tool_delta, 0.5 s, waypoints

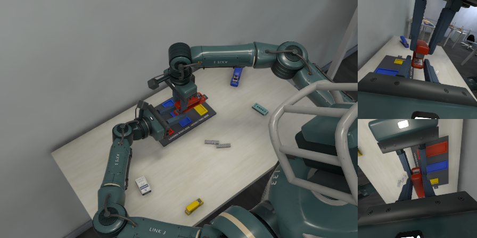R -6 945 738, 0 100 1, -58 -1 81, 26. L -12 988 735, 81 18 56, 57 0 -82, 33. Base. Camera 1124, -1 81 58, 100 1 0

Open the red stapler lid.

R497499491500504499499 L500500500500500500491 B500500500
